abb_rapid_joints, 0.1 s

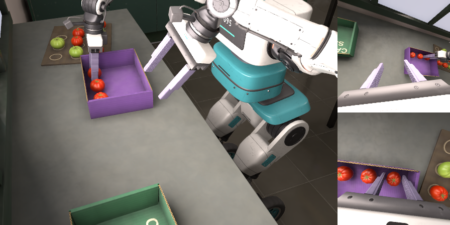R joints 112 30 -114 79 -75 77 52, 577 -196 26, 14 -2 -99, -13 -99 0, 61. L joints 142 61 -111 109 -66 73 59, 481 222 224, 46 -32 -83, 10 -91 41, 75. Torso joints 215. Base. Camera 714 852 673, -30 -71 -63, -92 39 0
T_ROB_R: MoveAbsJ [111.9,30.2,-113.7,78.7,-75.5,77.3,51.6], vmax, fine, tool0;
T_ROB_R: g_MoveTo 60.7;
T_ROB_L: MoveAbsJ [142.2,61.2,-111.3,109.0,-66.3,72.6,59.5], vmax, fine, tool0;
T_ROB_L: g_MoveTo 75.1;
Set_torso [215.2];
Set_base [0.0,0.0,0.0];

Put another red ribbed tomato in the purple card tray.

T_ROB_R: MoveAbsJ [113.4,30.0,-112.9,77.9,-74.5,79.3,51.0], vmax, fine, tool0;
T_ROB_L: MoveAbsJ [142.2,61.3,-111.3,109.1,-66.3,72.6,59.5], vmax, fine, tool0;
